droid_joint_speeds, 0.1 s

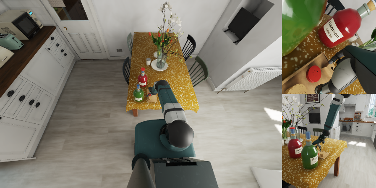R joints -2 101 59 -18 -15, 654 23 65, 4 -15 -99, 97 23 0, 47, tips 15 5 124, 15 90 126, 7 43 74. Torso joints 981. Camera 7 171 1149, 50 -1 -87, -3 -100 0

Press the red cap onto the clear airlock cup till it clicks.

[-0.02, 0.35, -0.50, 0.16, -0.01, 0.57, 0.000, 0.010, 0.000, 0.000, 0.000, 0.000, 0.000, 0.000, 0.000, 0.000]
